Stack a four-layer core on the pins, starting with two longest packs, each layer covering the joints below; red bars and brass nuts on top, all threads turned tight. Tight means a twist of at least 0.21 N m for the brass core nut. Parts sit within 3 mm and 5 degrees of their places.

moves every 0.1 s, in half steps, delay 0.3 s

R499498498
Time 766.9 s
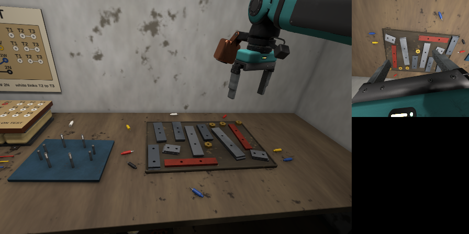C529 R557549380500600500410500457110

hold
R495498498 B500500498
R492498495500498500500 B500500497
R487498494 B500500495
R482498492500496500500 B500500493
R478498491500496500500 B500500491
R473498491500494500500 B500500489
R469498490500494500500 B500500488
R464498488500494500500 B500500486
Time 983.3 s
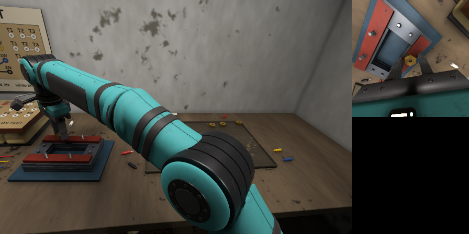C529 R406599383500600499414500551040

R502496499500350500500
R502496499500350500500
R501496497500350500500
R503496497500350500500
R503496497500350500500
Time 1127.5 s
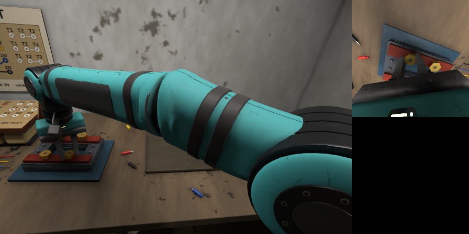C529 R425600359500600499414500449027

R501496496500650500500
R501496496500650500500
R501496496500650500500
R501496496500648500500
R499496496500648500500
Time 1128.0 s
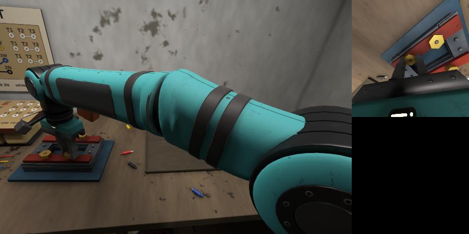C529 R425600359500600499411500546027

R499496496500648500500
R499496496500650500500
R499496496500626500500
R499496496500584500500
hold
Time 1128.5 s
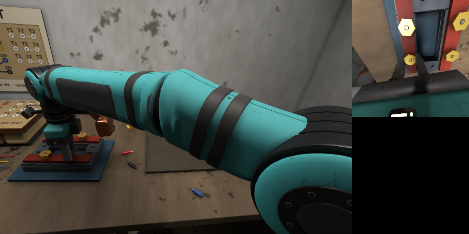C529 R425600359500600500491500600027

hold
hold
hold
R499496496500498500513
hold
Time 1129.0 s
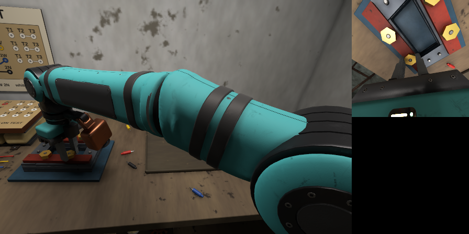C529 R425600359500600500537500593027

hold
hold
R504496499501492502500
R502496499501456502500
R502496499500412500500
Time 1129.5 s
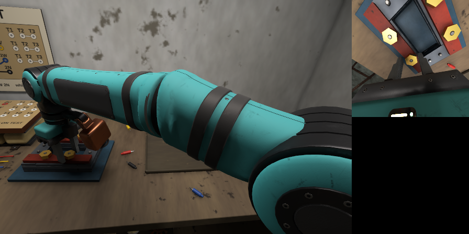C529 R425600358500600500537500593040

R501496497502376499500
R501498497502358499500
R501496497500352500500
R503496497500350500500
R501496497500350500500
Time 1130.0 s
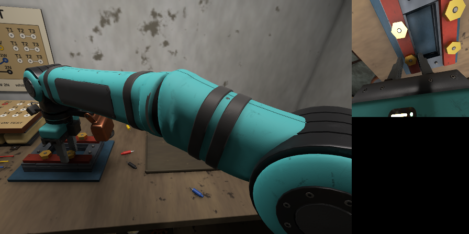C529 R425600359500600500494500600040

R501496497500350500500
R501496497500350500500
R502498499500350500500
R502498499501352502500
R504496499501352502500
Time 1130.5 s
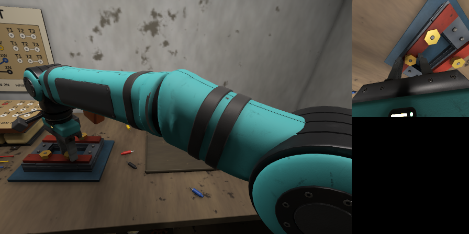C529 R425600358500600499412500548040

R503496497501352502500
R503496497500350500500
R501496497500350500500
R501496497500350500500
R502496499500350500500
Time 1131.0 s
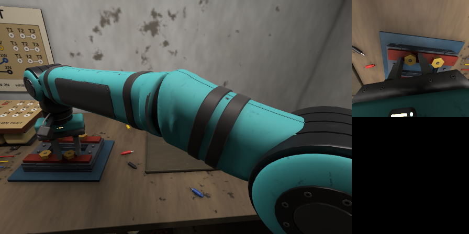C529 R425600358500600499412500452040

R502496499500350500500
R502498499500350500500
R501498497500352500500
R501498497500352500500
R501496497500352500500
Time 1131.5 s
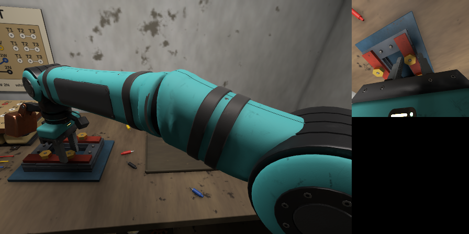C529 R425600359501600500494500400040

R502496499499350498500
R502496499499350498500
R502496499499350498500
R501496497500358500500
R501496497500396500500
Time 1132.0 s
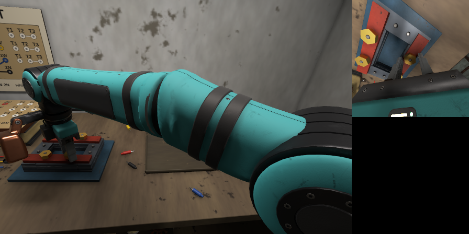C529 R425600359500600500581500442040

R501496497500440500500
hold
hold
hold
R501496497500500500460
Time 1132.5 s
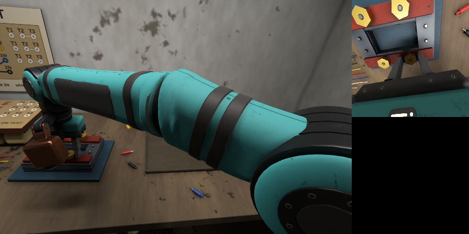C529 R425600359500600500599500513040

hold
hold
hold
R501498497500508500500
R501498497500544500500
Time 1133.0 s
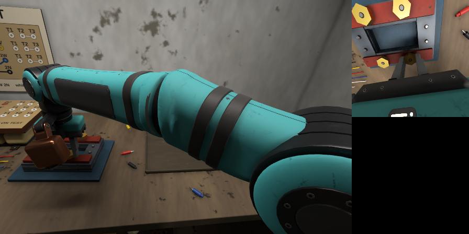C529 R425600359500600500599500514027

R501498497500588500500
R501498497500624500500
R501498497501640502500
R501498497501646502500
R501498497501646502500
R501498497501648502500
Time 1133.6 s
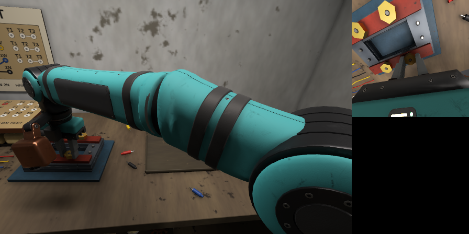C529 R425600359501600500598499480027

R501498497501648502500
R501498497501648502500
R501498497503648501500
R501498497502648499500
R501498497502648499500
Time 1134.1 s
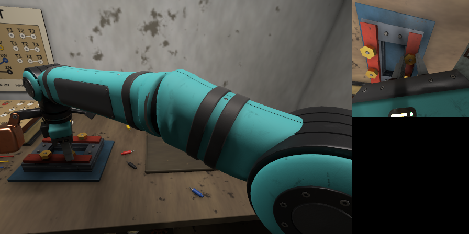C529 R425600359501600499537499407027

R501498496502648499500
R501498496502648499500
R501498496502648499500
R501498496502648499500
R501498496502648499500
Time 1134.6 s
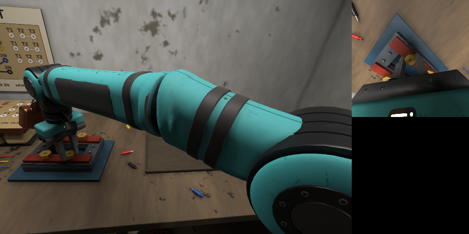C529 R425600359500600499442499418027

R501498496502648499500
R501498496500648500500
R501498496501648502500
R501498496501648502500
R501498496501648502500
